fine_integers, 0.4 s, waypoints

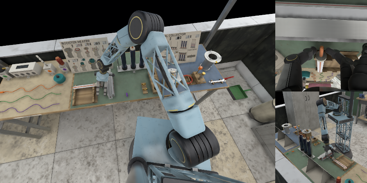R 522 621 793, -10 34 -93, -96 -27 0, 28, tips 0 -27 176, 30 124 157, 0 24 178, -30 122 159. Camera 5 212 1688, 47 6 -88, 12 -99 0
52196,62092,79274,-23084,17447,4293,2783,0,-2665,17560,3034,12425,15699,0,2448,17800,-3034,12244,15905

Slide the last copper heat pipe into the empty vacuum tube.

52147,62075,79358,-23082,17442,4267,1957,0,-2265,17560,3034,12400,15738,0,1948,17800,-3034,12444,15705
